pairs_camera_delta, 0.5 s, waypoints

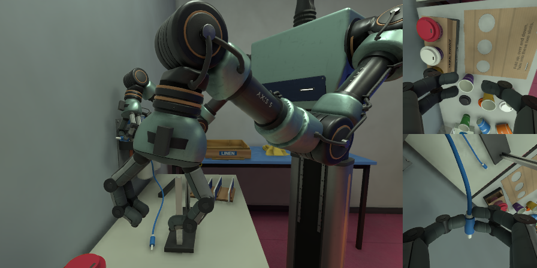R -250 25 659, -4 96 -28, 76 -15 -63, 8, tips 0 -14 128, 12 10 130, -12 12 130. L -60 119 256, -20 98 9, 97 20 -10, 31, tips 0 25 129, 12 -23 130, -12 -23 131. Base. Camera 408, -1 -99 -13

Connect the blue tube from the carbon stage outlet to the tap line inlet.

R: position x=-16 y=-81 z=+13 rotation rx=-10.8 ry=+9.4 rz=+0.9 grip=-8 thumb thumb_x=+0 thumb_y=+11 thumb_z=-7 index index_x=+0 index_y=-10 index_z=-5 middle middle_x=+0 middle_y=-10 middle_z=-6 | L: position x=+0 y=+0 z=+0 grip=-1 thumb thumb_x=+0 thumb_y=+0 thumb_z=+1 index index_x=+0 index_y=+0 index_z=+0 middle middle_x=+0 middle_y=+0 middle_z=+0 | base forward=+0 left=+0 turn_left=+0.0
